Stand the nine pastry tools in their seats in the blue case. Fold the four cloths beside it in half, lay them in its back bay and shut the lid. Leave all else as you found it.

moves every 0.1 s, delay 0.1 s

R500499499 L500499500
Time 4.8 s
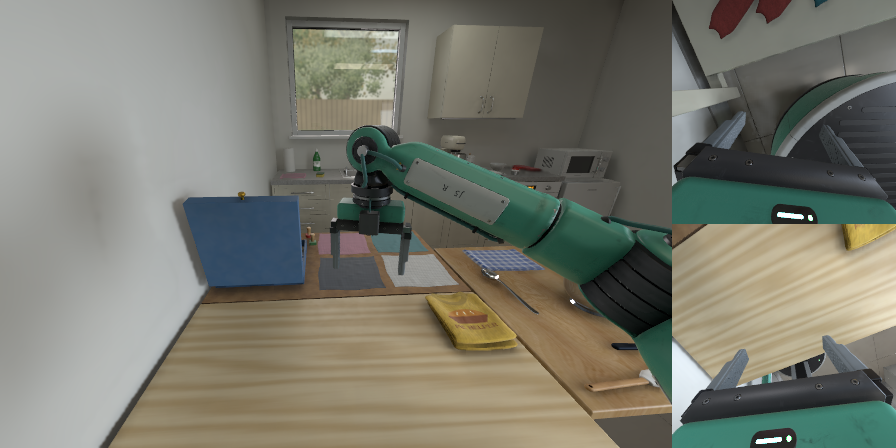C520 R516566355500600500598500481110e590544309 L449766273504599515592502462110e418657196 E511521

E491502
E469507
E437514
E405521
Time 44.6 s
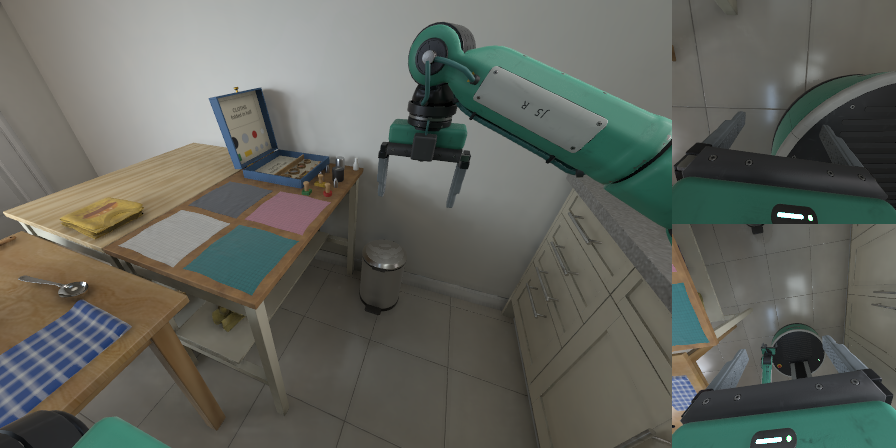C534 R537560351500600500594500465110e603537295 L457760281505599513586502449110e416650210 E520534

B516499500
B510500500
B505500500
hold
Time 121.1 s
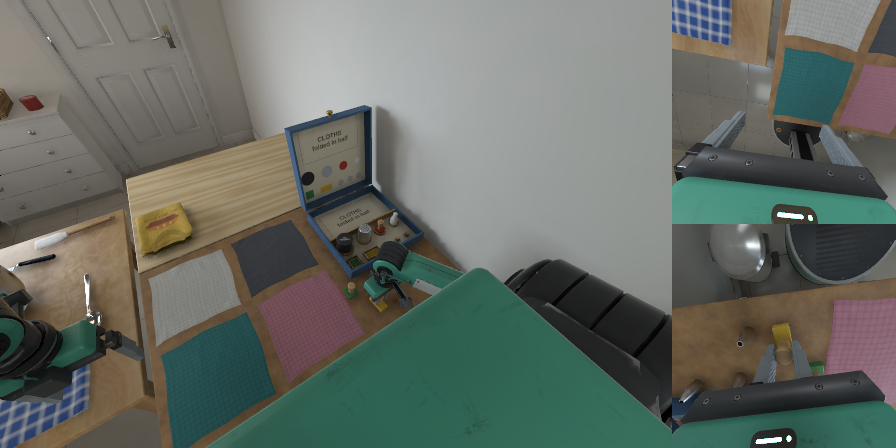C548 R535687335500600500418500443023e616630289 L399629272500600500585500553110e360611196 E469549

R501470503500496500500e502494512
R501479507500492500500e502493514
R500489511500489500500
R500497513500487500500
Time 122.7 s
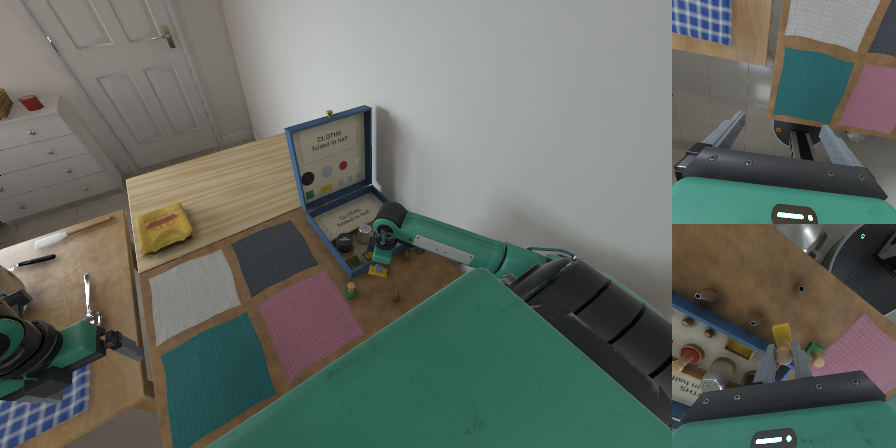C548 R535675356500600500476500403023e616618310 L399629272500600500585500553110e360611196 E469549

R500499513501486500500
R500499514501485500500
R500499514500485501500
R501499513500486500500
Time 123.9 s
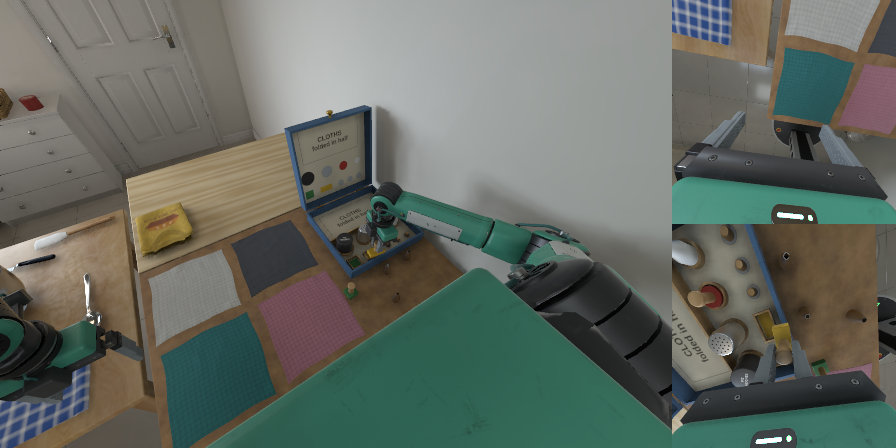C548 R536675375500600500540500409023e612613322 L399629272500600500585500553110e360611196 E469549

R499510515500492500500
R499515513e487511502
R500517508
R501515502501500500500
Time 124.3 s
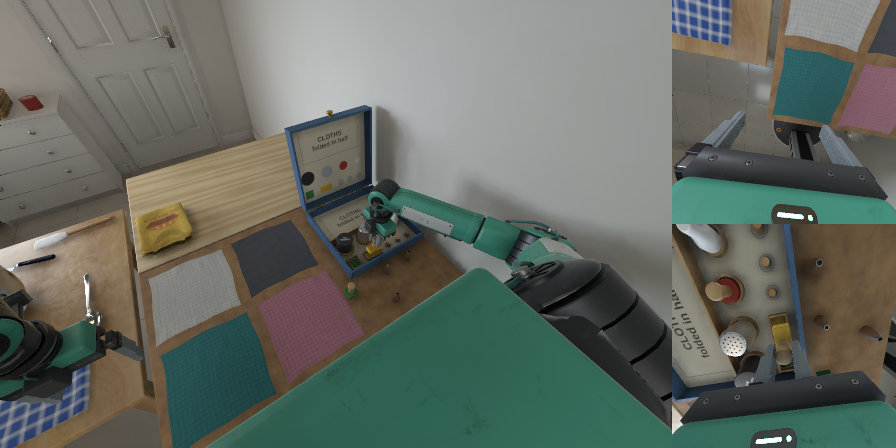C548 R536680382500600499552499414023e608615324 L399629272500600500585500553110e360611196 E469549

R501508500
hold
hold
hold
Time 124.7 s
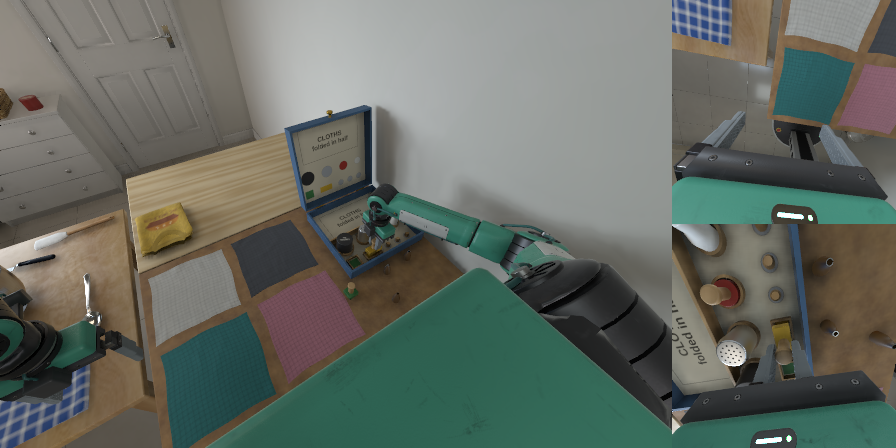C548 R536684383500600500552500415023e606616323 L399629272500600500585500553110e360611196 E469549

R500500499
R499502498
R499504498
R500504499
R500504499
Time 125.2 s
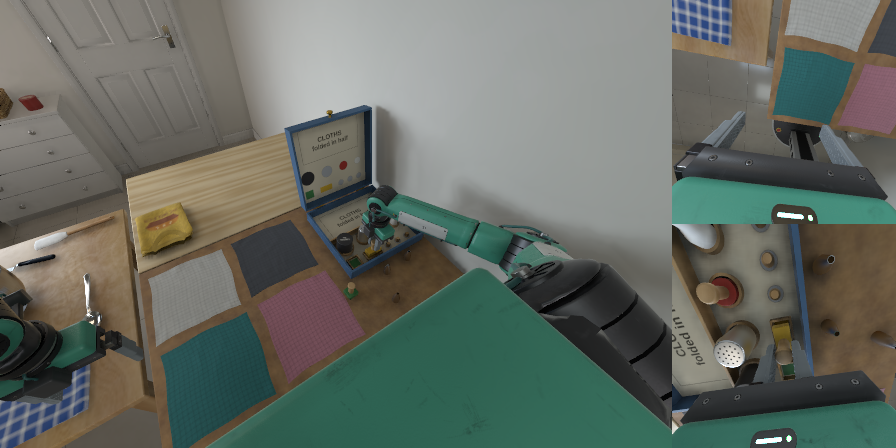C548 R535686383500600500552500414023e606617323 L399629272500600500585500553110e360611196 E469549

R500505499
R500505499
R500504499
R500503499
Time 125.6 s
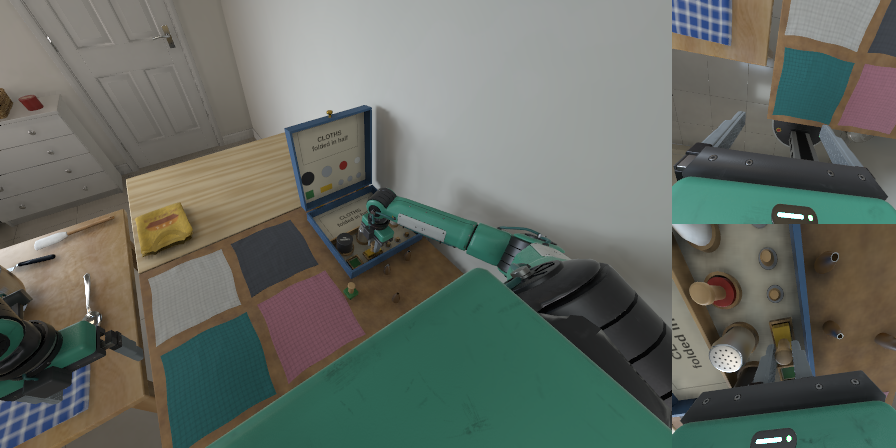C548 R535688383500600500552500414023e605618323 L399629272500600500585500553110e360611196 E469549

R500504499
R500504499
R500504499
R500499499
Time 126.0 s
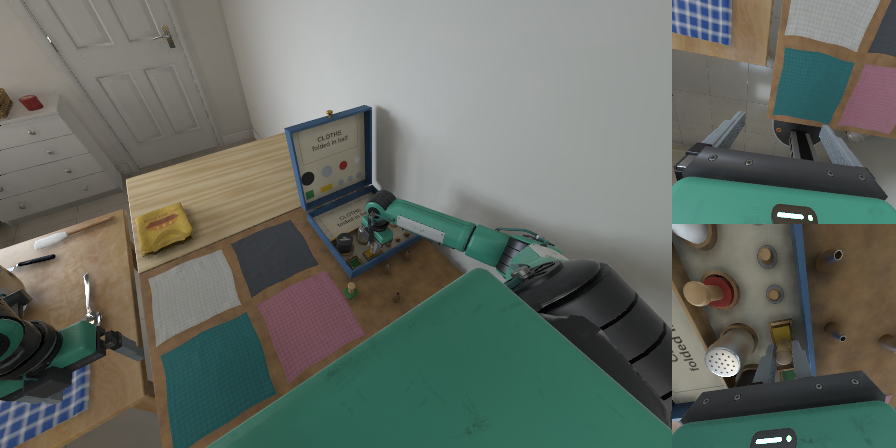C548 R535690383500600500552500414023e605619323 L399629272500600500585500553110e360611196 E469549

hold
hold
hold
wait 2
R500499499500500500512
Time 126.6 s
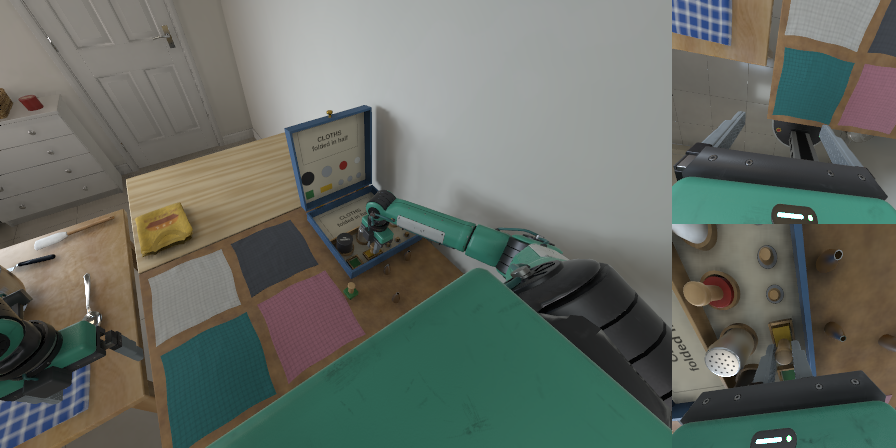C548 R535690383500600500552500414023e605618323 L399629272500600500585500553110e360611196 E469549

hold
hold
hold
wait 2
R501490499
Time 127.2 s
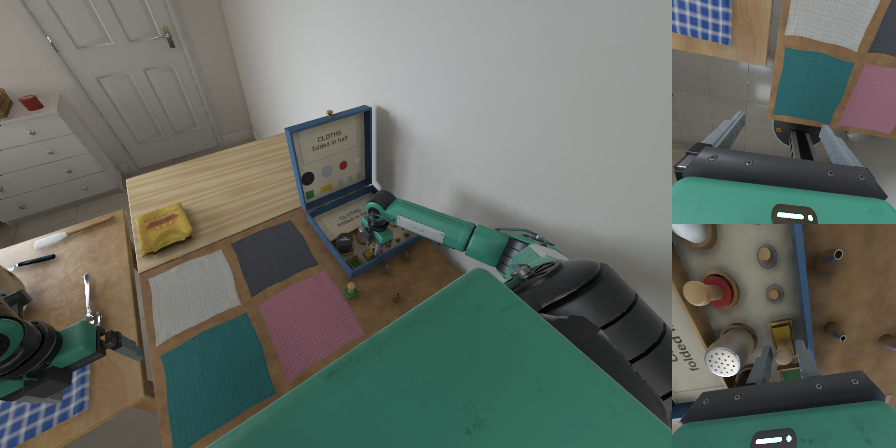C548 R535690383500600500552500414035e605618323 L399629272500600500585500553110e360611196 E469549

R500480498
R498475495500500501500
R495475489499500501503
R490482481499499500500
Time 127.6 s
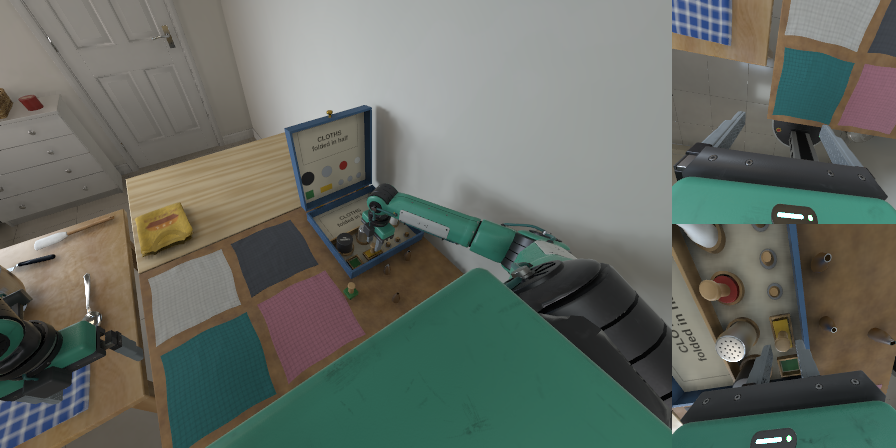C548 R534681380499600500552500414036e607615324 L399629272500600500585500553110e360611196 E469549

R485491474500498500503
R483497468500497500500
R482498466e497509494
R481499466500498500500e495512493
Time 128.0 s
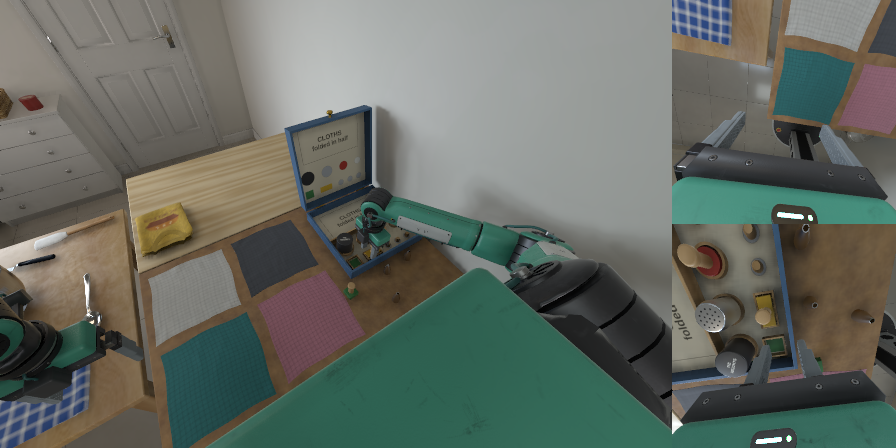C548 R527678368499600500555500416039e608617322 L399629272500600500585500553110e360611196 E469549

R481499466500497500503
R481499466
R482500467500498500500
R485504471500498500500
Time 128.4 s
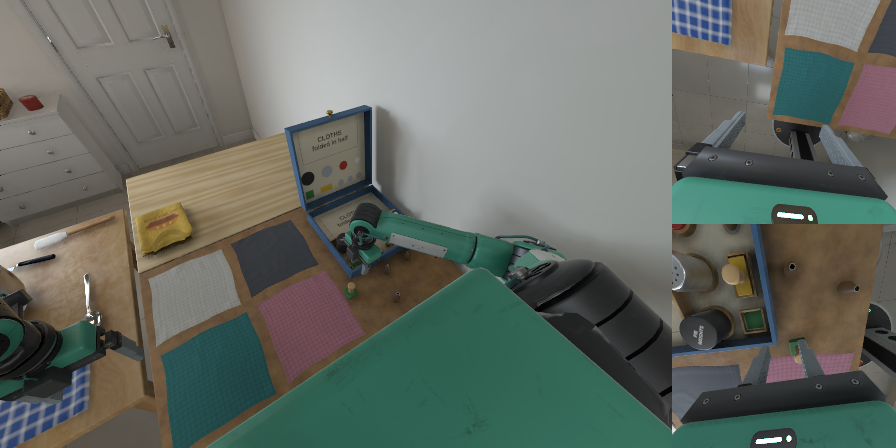C548 R518678353500600500557500418042e605621320 L399629272500600500585500553110e360611196 E469549

R488508475
R493510483
R496511489
R499507495
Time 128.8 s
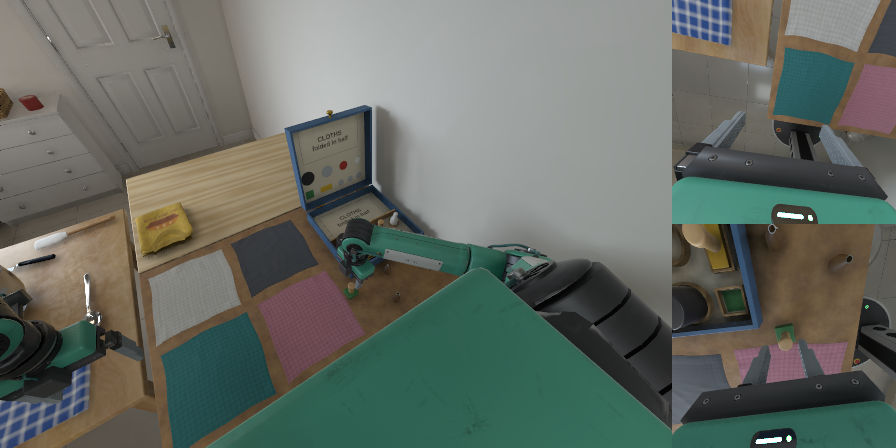C548 R515682346500600500558500419042e604624318 L399629272500600500585500553110e360611196 E469549

hold
hold
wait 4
R501500500
hold
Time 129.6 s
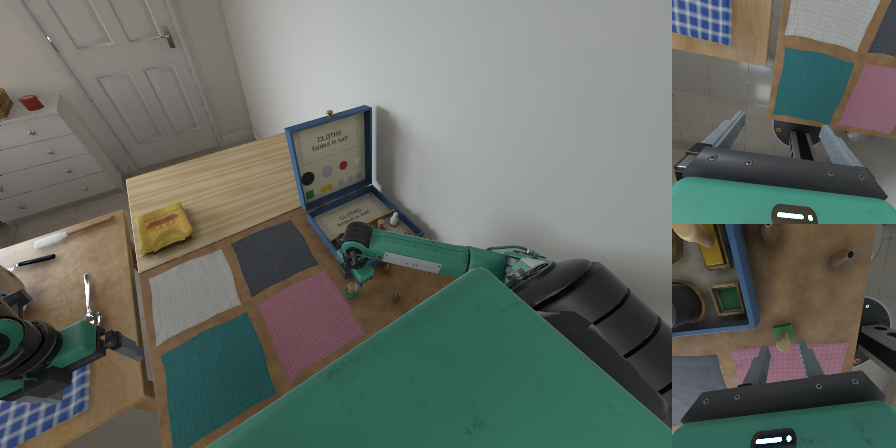C548 R515684345500600500558500419042e603625317 L399629272500600500585500553110e360611196 E469549

hold
R500499499
hold
R500502499
R500507499
R501511499
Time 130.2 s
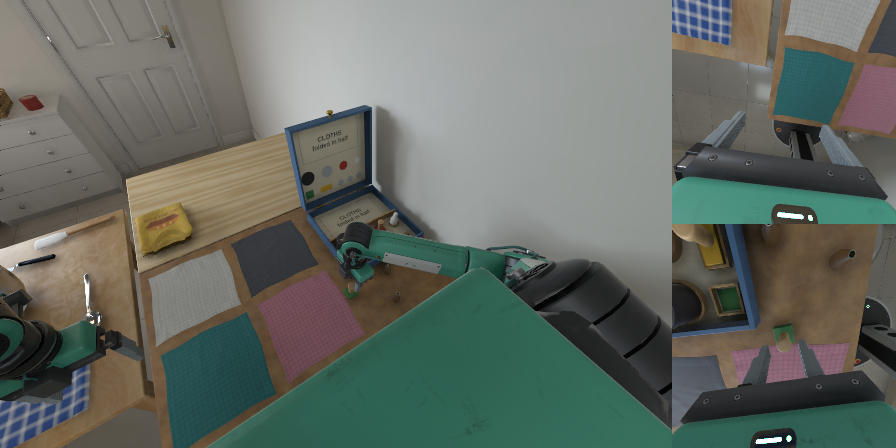C548 R515685345500600500558500419042e603625317 L399629272500600500585500553110e360611196 E469549

R501513499e497506495
R500512499e496507495
R500511499
R500509500
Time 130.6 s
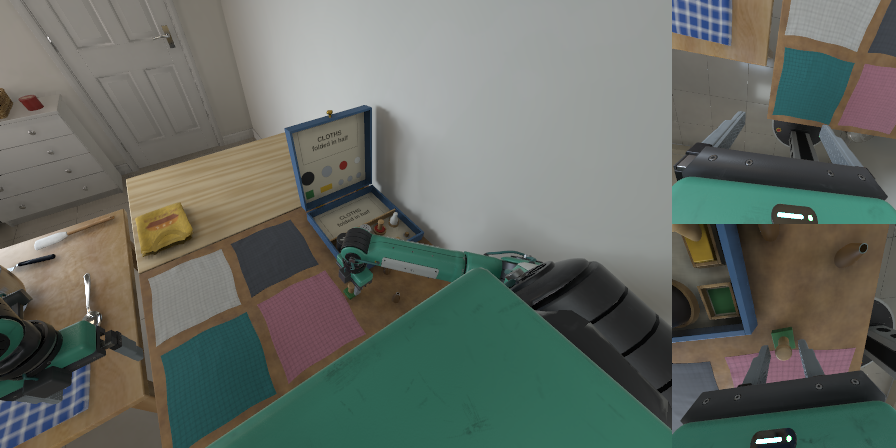C548 R515690345500600500558500419042e602627315 L399629272500600500585500553110e360611196 E469549

R500506500
hold
hold
hold
R501499499500499500495
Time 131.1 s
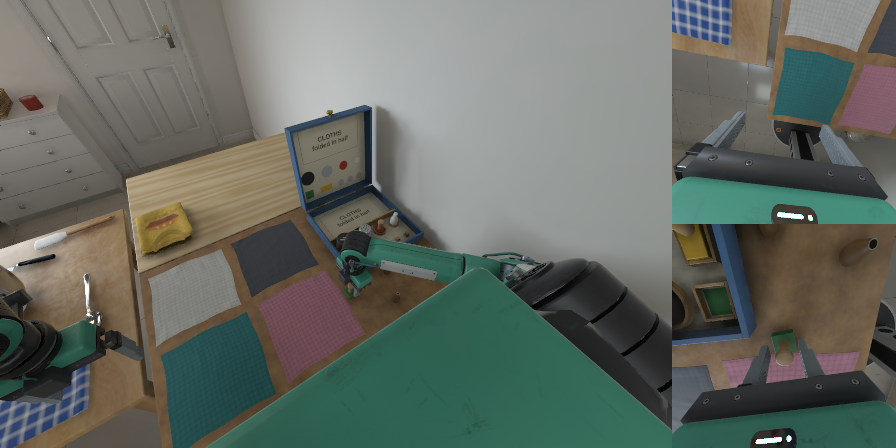C548 R515693346500600500558500419042e602628315 L399629272500600500585500553110e360611196 E469549

hold
R500499499500500500495
hold
R500499500500500500495
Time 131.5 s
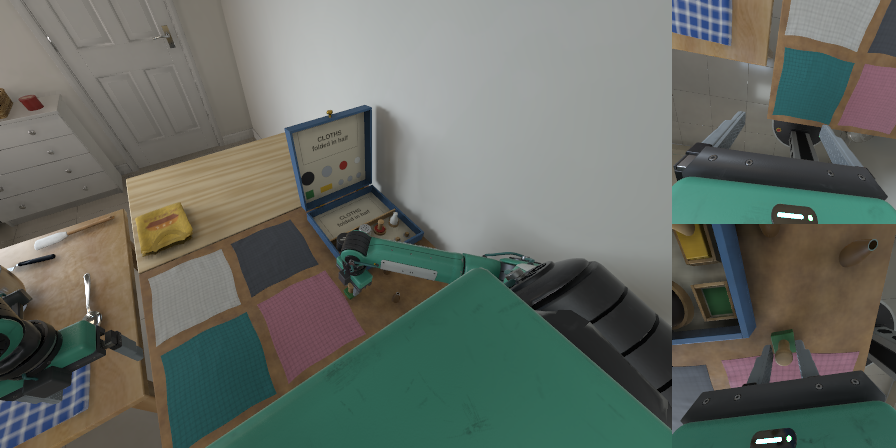C548 R515693345500600500559500419034e602628315 L399629272500600500585500553110e360611196 E469549

hold
R501500499500500500495
hold
R501499499500500500495
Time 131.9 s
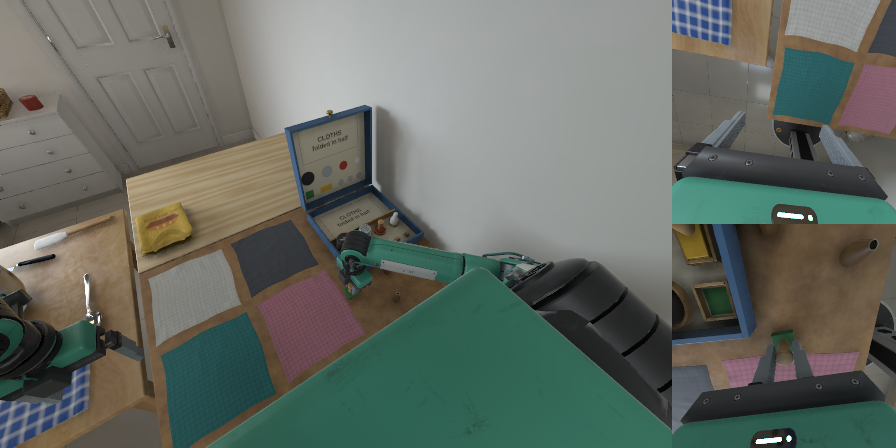C548 R515693345500600499559500419024e602628315 L399629272500600500585500553110e360611196 E469549

hold
R500499500
hold
R500499499501500500495
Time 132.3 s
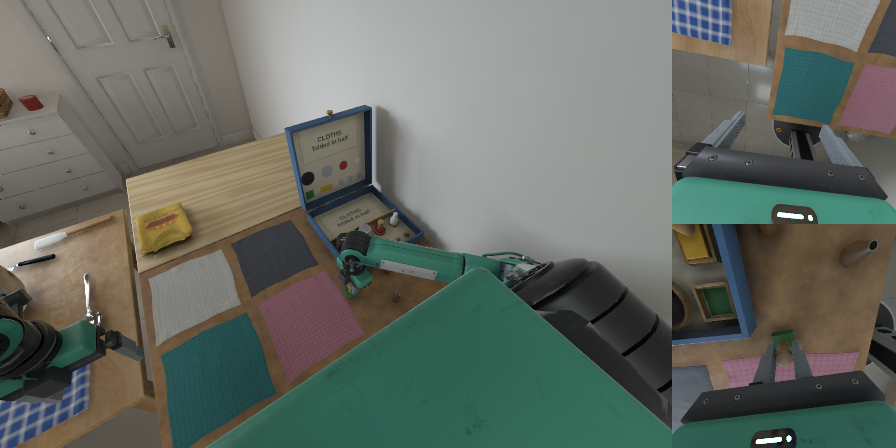C548 R515693346500600499559500419023e602628315 L399629272500600500585500553110e360611196 E469549

hold
hold
R501491499
R501482499
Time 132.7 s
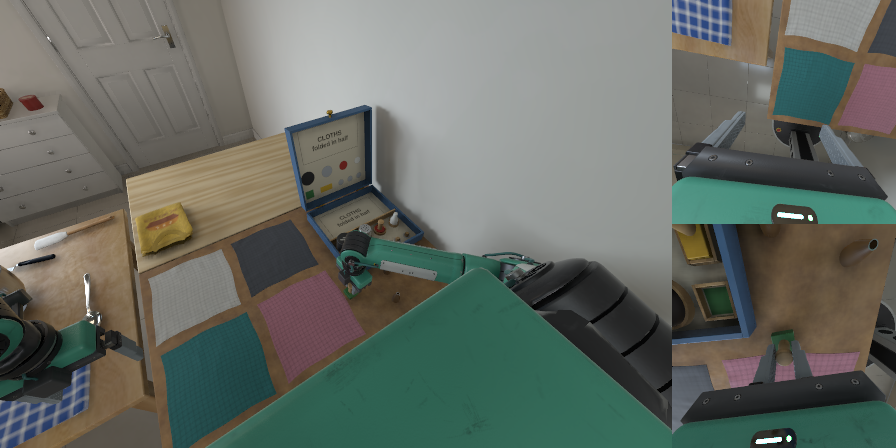C548 R515692345500600500559500419023e602628315 L399629272500600500585500553110e360611196 E469549

R501473500
R501468501
R501470505499501500500
R503477512
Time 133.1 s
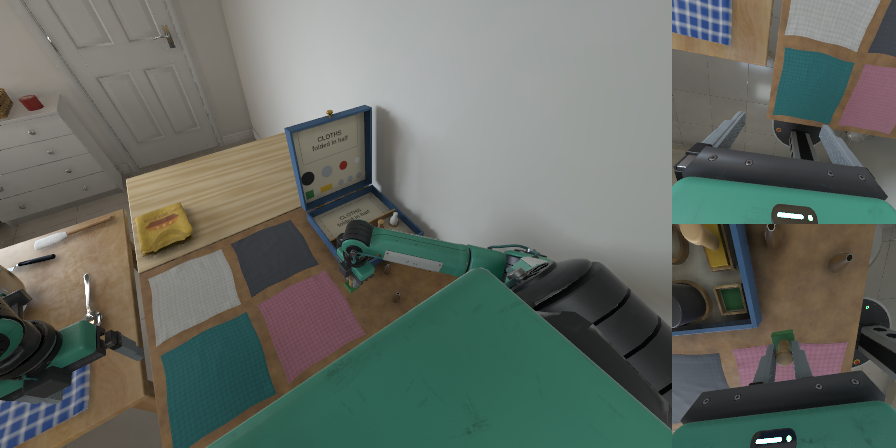C548 R515679347500600500558500419023e604623319 L399629272500600500585500553110e360611196 E469549

R504487522500502500500e497496507
R505496530500503500500e495498506
R506499534500503500500e493498508
R506500534501503500500
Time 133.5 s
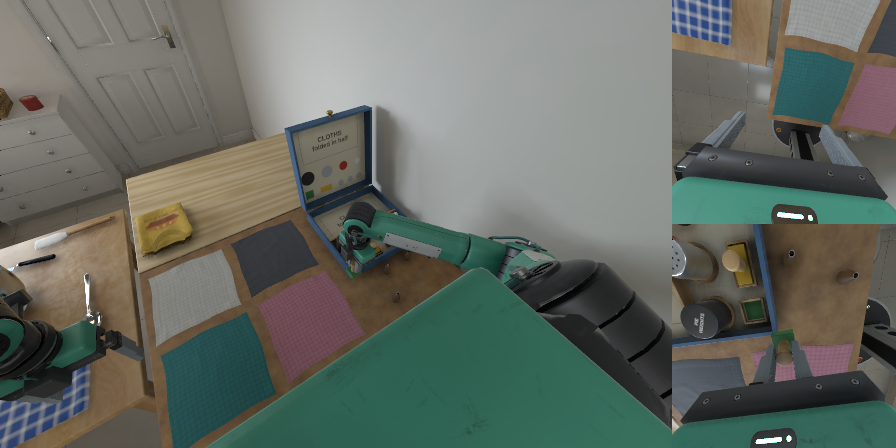C548 R517676357500600499556499417023e603622321 L399629272500600500585500553110e360611196 E469549

R505500533501503500500
R505502530500502500500
R503509521500502500500
R502516510
